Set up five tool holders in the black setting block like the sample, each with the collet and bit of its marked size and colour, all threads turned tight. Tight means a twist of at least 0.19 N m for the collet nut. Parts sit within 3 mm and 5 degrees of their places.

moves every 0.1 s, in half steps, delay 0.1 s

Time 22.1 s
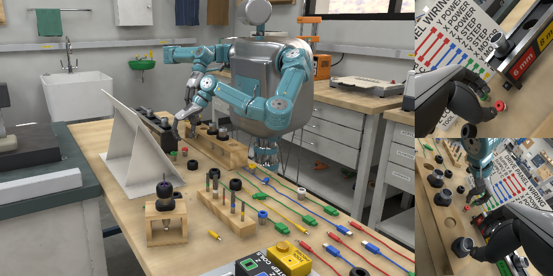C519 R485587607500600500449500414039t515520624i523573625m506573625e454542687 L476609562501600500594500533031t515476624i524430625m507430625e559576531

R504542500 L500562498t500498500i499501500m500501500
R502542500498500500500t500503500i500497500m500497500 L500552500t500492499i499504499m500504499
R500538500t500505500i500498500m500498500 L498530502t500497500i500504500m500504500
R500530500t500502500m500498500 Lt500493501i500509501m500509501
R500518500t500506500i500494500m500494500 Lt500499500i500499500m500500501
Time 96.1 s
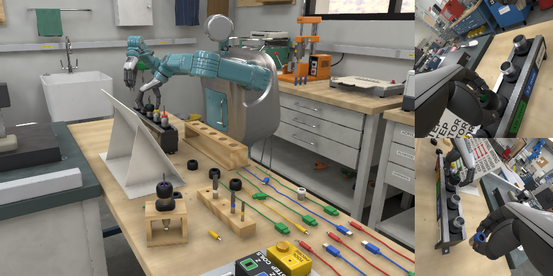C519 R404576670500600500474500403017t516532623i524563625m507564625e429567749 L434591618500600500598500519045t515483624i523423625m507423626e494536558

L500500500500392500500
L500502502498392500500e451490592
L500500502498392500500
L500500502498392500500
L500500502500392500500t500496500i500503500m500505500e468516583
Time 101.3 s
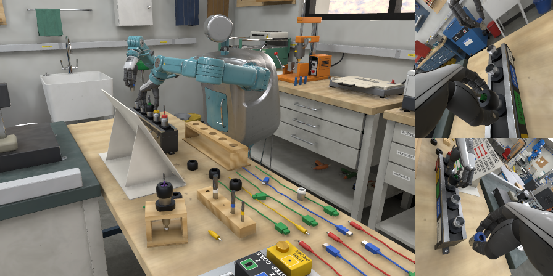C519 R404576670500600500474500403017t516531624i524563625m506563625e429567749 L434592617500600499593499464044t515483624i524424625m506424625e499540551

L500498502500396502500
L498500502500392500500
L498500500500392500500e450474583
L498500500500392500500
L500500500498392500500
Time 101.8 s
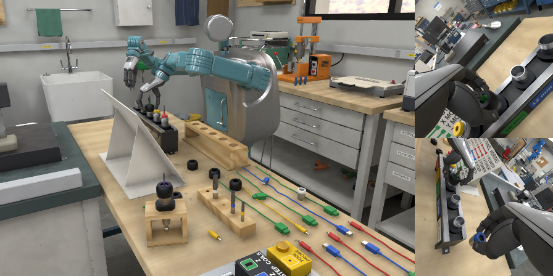C519 R404576670500600500474500404017t516531624i524563625m506563625e429567749 L433592618500600500588500547044t515483624i524424625m506423625e490535565

L500500502498392500500
L502500502500392498500t500499500i500501500e465506589
L502500502500392498500t500495500i500506500m500506500
L500500502500394500500i500505500m500510500e480504580
L500502502500426500500i500505500m500504500e490494559
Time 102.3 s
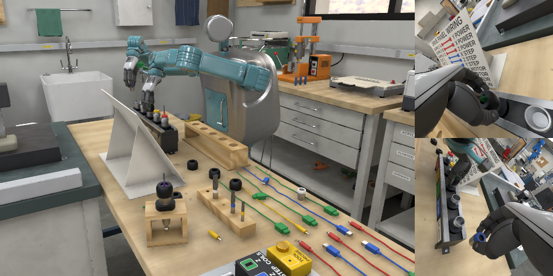C519 R404576670500600500474500404017t516531624i524563625m506563625e429567749 L433591618500600500509500600042t515482624i524425625m506424625e480536587

L500498500498468500500t500501500i500501500
L502500500500494500500t501490498i500505499m500504498
Rt502522492 Lt502480496i499509498m500509497
L500500500500532500500t503474493i499512497m500512496
L500500500500574500500e511486453
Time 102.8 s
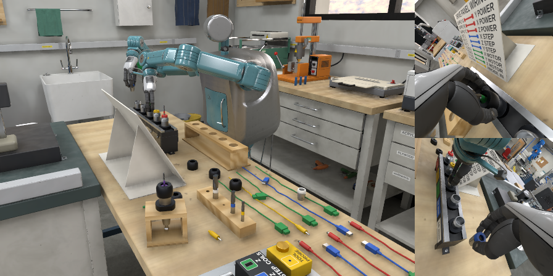C519 R404576670500600500474500403017t516531624i524563625m506563625e429567749 L433592618500600500475500597034t515478624i524429625m506429625e479536594

L500500500500600500500t502475493i498514497m500513496
L500500498500606500500
L500500500500606500500e527502414
L500500500500606500500
L500500500500606498500
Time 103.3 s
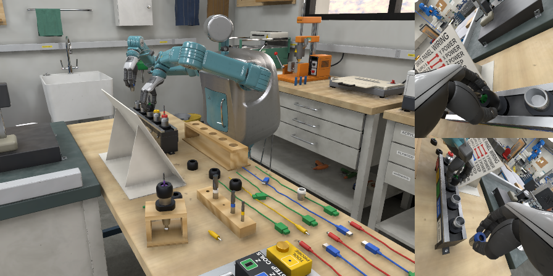C519 R404576670500600500474500403017t515532624i524563625m506563625e429567749 L434592618499600499556501583033t516477624i524429625m506430625e485533577

L500500500500606498500
L500500500500606498500
L500502498500606500500
L502502498500604500500
L502502498500602498500
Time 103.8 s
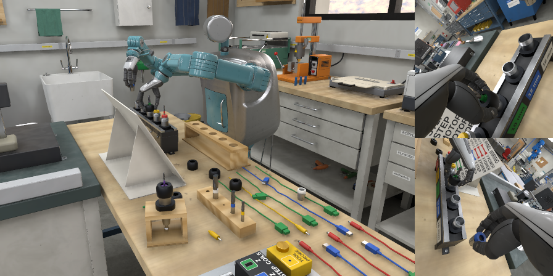C519 R404576670500600500474500403017t515532624i524563625m506563625e429567749 L434592618500600499600500491033t516477624i524429625m506430625e498541552

L500502500500598498500
L500504500500594498500
L500504498500592498500e489536505
L500504498500594498500
L500504498500594498500e462532534
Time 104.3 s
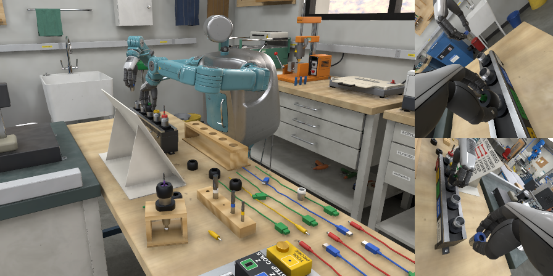C519 R404576670500600500474500403017t515532624i524563625m506563625e429566750 L433592617500600499556500417033t516477624i524429625m506430625e498552550

L500504498500600498500
L500504500498606500500
L500504500498608500500
L502504500498604498500t496476492i499515496m500510496e442490603
L504502498498570498500
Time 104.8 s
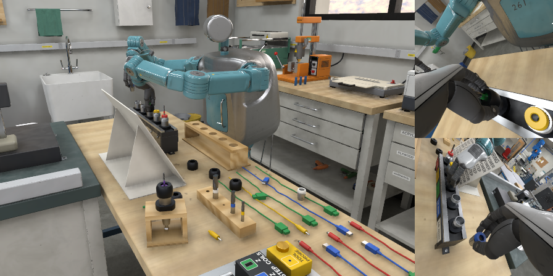C519 R404576670500600500474500404017t515532624i524563625m506563625e429567749 L433592618499600501468500405032t522476624i523428626m505431625e483555569

L506502499496530500500t492477493m501509497
L506502497496510500500
Lt489477493m501510497
hold
L500500500498500500500t496482495i500511497m500509497
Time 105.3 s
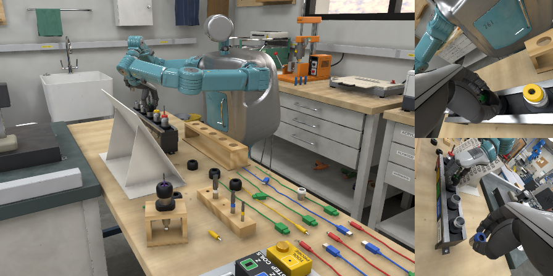C519 R404576670500600500474500403017t515532624i524563625m506563625e429567749 L433592617499600500449500414032t521476624i523429625m506430625e482555573

L500500500500484500500t497493498i500504499m500504499
L500498498500466500500t500501500i500499500m500499500
L500498498500460500500i499498500m500499500
L500498500500462500500t501501500i499498500m500499500
L500498500500468500500t501502500i500498500m500499500
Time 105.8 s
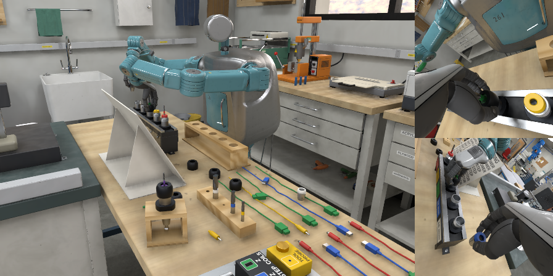C519 R404576670500600500474500403017t515532624i524563625m506563625e429567749 L433592617499600499470499405036t520478624i523427625m505427625e486556565

L500500500502472500500t500505500i500495500m500496500
L500500500500456500500t497509500i500493500m500492500e526494462
L500500500500436500500t494499500i500502500m501501500
L502498500502450500500t495495500i500509500m501505500
Lt497490500i500511500m501511500
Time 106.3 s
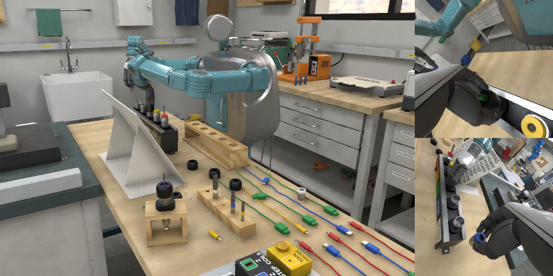C519 R404576670500600500474500403017t515532624i524563625m506563625e429567750 L433592617500600499506499400048t518484624i523422625m506422625e491555557

Lt499495500i500505500m500505500
L498500500500500500500t500498500i500501500m500501500
Lt501487498i499505499m500504498
Lt501478494i499510497m499509496
Lt502474492i499513496m499512495
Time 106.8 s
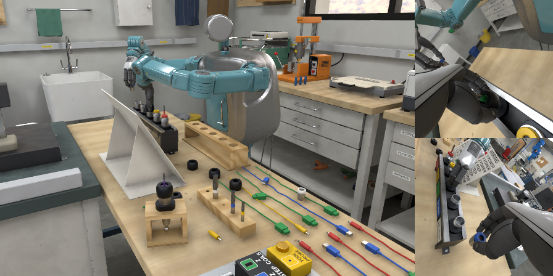C519 R404576670500600500474500403017t515532624i524563625m506563625e429567750 L434592617500600500515500401034t516478624i524429626m507428625e493555555

Lt501476493
Lt501475493i498514497m500513496
L500500500
Lt501475492
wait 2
L498500500500504500500
L498502500500536500500
L498504500500572500500e458502556
L498504500500590500500
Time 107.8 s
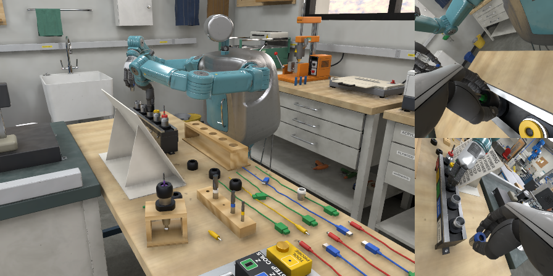C519 R404576670500600500474500404017t515532624i524563625m506563625e429567749 L433592617499600500490500400032t521477624i523429626m506430625e489555561

L500504500498592500500t494476493i499516496m500511497
L502504500498562498500t491476493
L504502498498526498500
Lt489476493m502508497
Lt489477493i499514496
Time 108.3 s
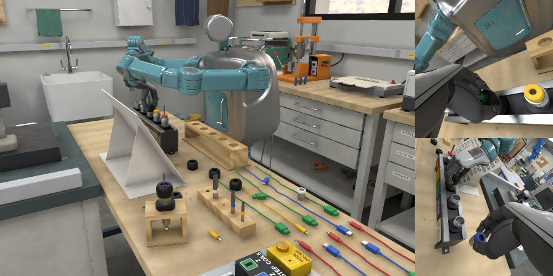C519 R404576670500600500474500403017t515532624i524563625m506563625e429567749 L434592617500600500449500414032t521476624i523429626m505430625e482555573

R498500500 L498502500500500500500t496482495i499511497m501508497
R493500487 L498502500500482502500t497493499i500504499m500504499
R487498471 L498502500500460502500t501500500i500499500m499500500
R482498454 L498502500500450500500t501501500m499500500e527500448
R481500444 L498502500500452500500t502501500i499498500m499499500
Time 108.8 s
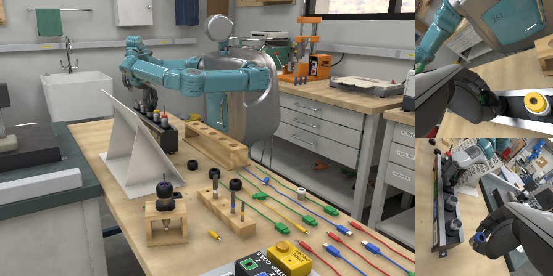C519 R402575666500600500474500403017t515532624i524563625m506563625e427567746 L433592617499600500466499406035t520478624i524428626m506428626e484556569

R486498434 L500500500500462500500t501502500i499498500m500499500
R495498429 L500496500502474500500t500505500i499495500m500495500
R509500433 L500474500502486500500t497508500i500492500m500493500
R520500438 L500448500t496506500i500494500m501494500
R533502447 L502428500t496503500i501498500
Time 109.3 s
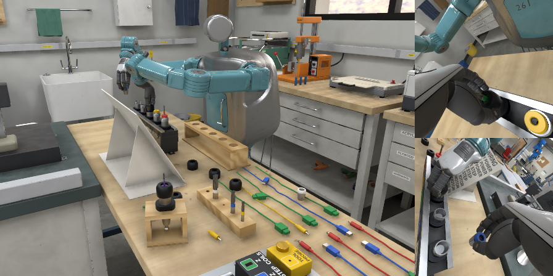C519 R401575648500600500474500404017t515532624i524563625m506563625e420568730 L433589617499600500491500400047t520484624i523421626m505422626e488555561

R545504454 L502424500t496496500i500503500m501503500e501454510
R556506461 L511434491500494500500t498494500i500505500m500506500
R565508470 L522448478500488500500i500505500
R564512478 L545468452500480500500t500496500i500505500m500505500
R556514487500500498500 L565482430500474500500t500495499m500503499
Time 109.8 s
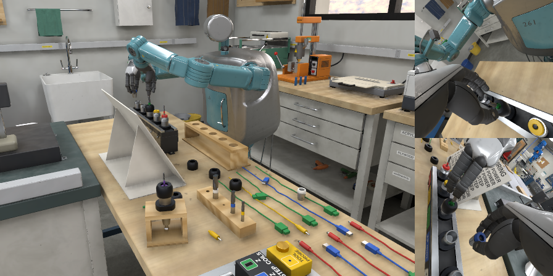C519 R416577637499600500474500404017t515532624i524563625m506563625e418569720 L438571612499600499499499400039t516480624i524425626m506427626e494545556

R543516494 L579496415500470500500t499500500m500502500e598506405
R528516499 L585504410500466498500t500497499i500503499m500502499e611510411
R512512499 L587508408500466498500t500491499i500506499m500505499e624512420
L589512408502466498500t500500501i500501500m500499500e629514434
L588514406502466498500t500502501
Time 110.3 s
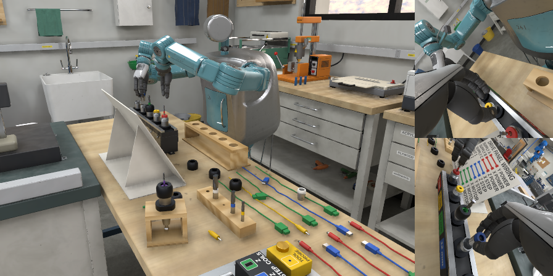C519 R423581636500600500474500404017t515532624i524563625m506563625e418571720 L458572591499600499526500403028t515474624i524431625m506431625e517547537

L588516406500466498500m500497501
L587518408500466498500
L587520410500466498500
L587520408500466500500
L585522408498466500500
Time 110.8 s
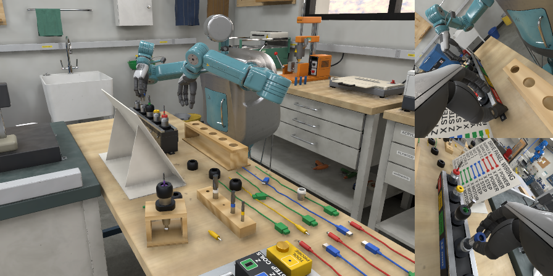C519 R423581636500600500474500404017t515532624i524563625m506563625e418571720 L482577566499600500555501417034t515478625i524429625m506428626e553552528

L585522408498466498500
L585522408500466498500
L585524408500464498500
L587524410500464500500e592508545
L587524410500466500500
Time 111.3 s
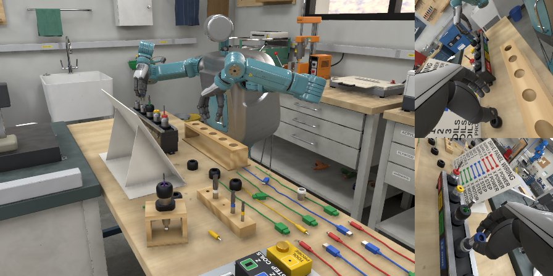C519 R423581636500600500474500404017t515532624i524563625m506563625e418571720 L507583539499600500581501442034t515478625i524429625m506428626e591556539

L585524410500466500500
L585528408498466498500
L585528408498466498500
L585528410498466498500
L585528410500464498500
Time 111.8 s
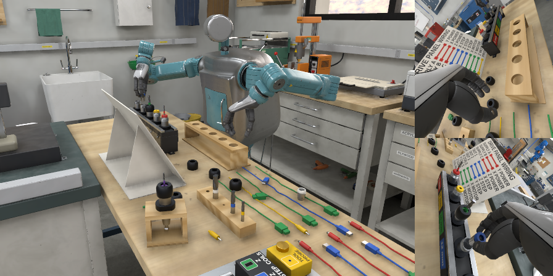C519 R423581636500600500474500404017t515532624i524563625m506563625e418571720 L528590517499600500594501467034t515478625i524429625m506428626e603557548

L585528410500464500500e518506520
L585530410498466500500e509508509
L583530410498466500500
L583532410498466498500
L583536412500466498500
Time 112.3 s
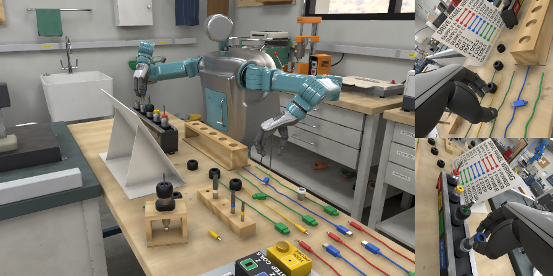C519 R423581636500600500474500404017t515532624i524563625m506563625e418571720 L551598493499600500600501498034t515478625i524429625m506428626e607558552

R500500500 L577536415498466500500
L563534430498472500500
L547532448498478498500
L523520470498488498500
L507508489
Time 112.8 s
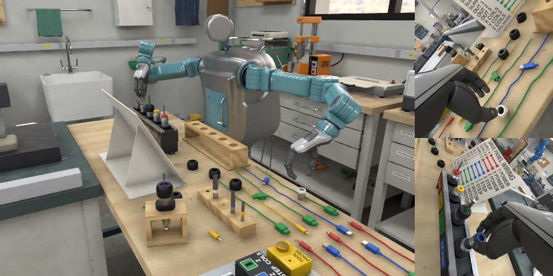C519 R423581636500600500474500404017t515532624i524563625m506563625e418571720 L568607475500600500597500524034t515478625i524429625m506428626e602558547

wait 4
L498500500
hold
L498500500
hold
hold
R500514500500502500500 L504516504502498500500t500499500i500501500m500501500
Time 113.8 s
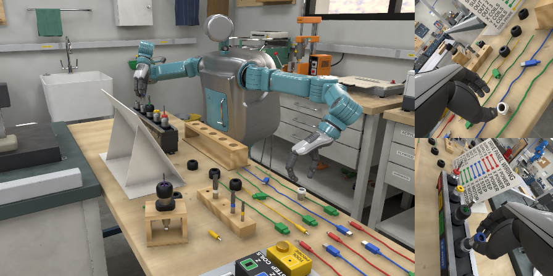C519 R423581636500600500474500404017t515532624i524563625m506563625e418571720 L568607475500600499597500524034t515478625i524429625m506428626e602558547

R500526498 L507532509
R502530498 L507542507500498500500
R502526500500500502500 L506544505500498500500t500497500i500503500m500503500
R500522502 L504540502t500496499i500502499m500502499
R500520500 L502532500t500491498i500504499m500504499
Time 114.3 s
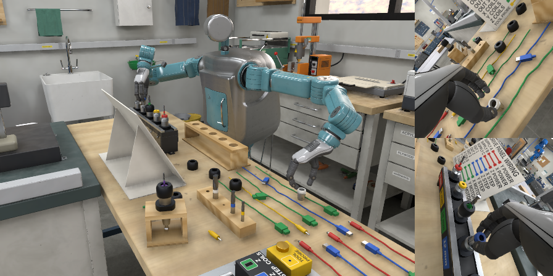C519 R423587636500600500473500404017t515532624i524563625m506563625e419575722 L569616476500600500597500525030t515476625i523431625m506430625e603560548

R500520500 L500518500t500495500i500504500m500504500
R500518500 Lt500492501i500509501m500509501
R500510500 Lt500498500i500500501m500501500
L500502500t501488495i499503498m500504497
Lt502478491i499506496m500508495
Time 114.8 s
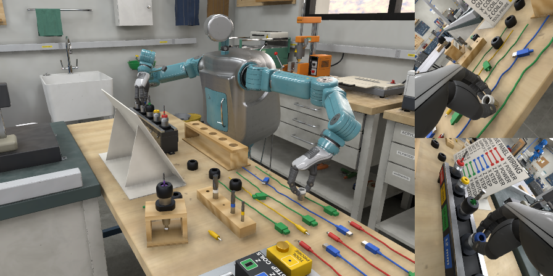C519 R423590636499600500473499404017t515531624i524563625m506563624e420577723 L569619476500600500597500526020t515470625i524435626m506435626e603560548

Lt502478491i499509496
Rt503523491 Lt502479493i499511497m500512496
L498498500500502500500m499513495
Lt501480493
hold
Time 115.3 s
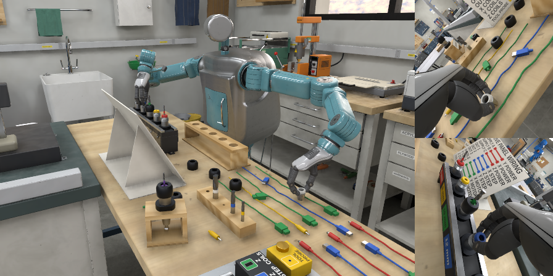C519 R423590636499600500473499404017t515531624i524563625m506563624e420577723 L569620476500600500597500525017t516467623i524436625m506434625e603560548

R500506502t502518494i498490497m500493498 L500496500
Rt501506498i499497499m500498499 L498478502
Rt500499500i500501500m500501500 L489456507
Rt500499500i500501500 L463444525500504500500
R500502500t500499500i500502500m500502501 L439442544500506500500
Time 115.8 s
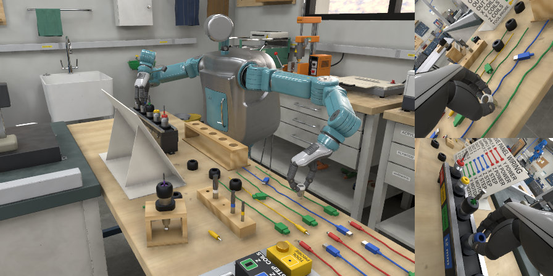C519 R423591636499600499473499404019t516530624i523564625m506563624e420577723 L568615477500600500597500525016t516467623i524437624m505434625e603559548

R500488500t500499500i500502500m500503501 L420442560500506500500e524494524
R498470500t500498500i500503500m500504501 L409444569500506500500
R494458503500506500500t500491500i500508500m500509500 L404448573500508500500
R487452509500510500500t500488500i500512500m500512500 L406452577502508502500
R477444514502516500500 L406454579502508502500
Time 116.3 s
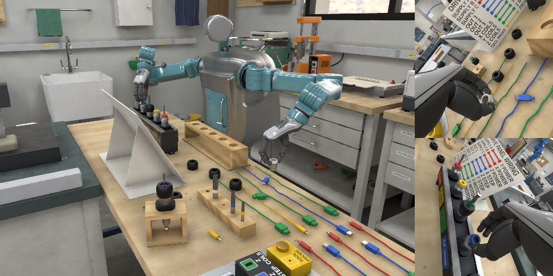C519 R422584637499600500470500405032t515524624i523570625m506570625e418573721 L545599494501600499598499518016t516467623i524437624m505434625e609556554

R466438519502518498500t500494500 L406456581502508502500
R460436522500520498500 L406460581502508500500
R455436524500522500500 L407460583502508500500e476500474
R453436526500522502500 L407460585500508502500e467504467
R453436528500522500500 L407462585500508502500
